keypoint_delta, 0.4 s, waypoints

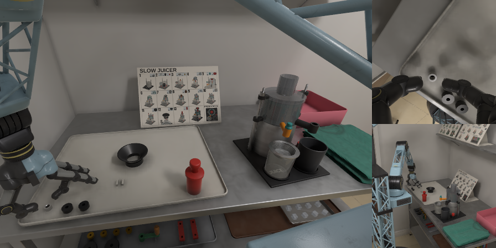R -392 469 345, 0 100 0, 67 0 74, 32, tips 0 -31 158, 30 124 157, 0 24 160, -30 124 157. Camera 500, 1 51 86, 100 -1 0

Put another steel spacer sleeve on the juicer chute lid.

R499519498505500507494500494t500505499i500496503m500497499r500497504
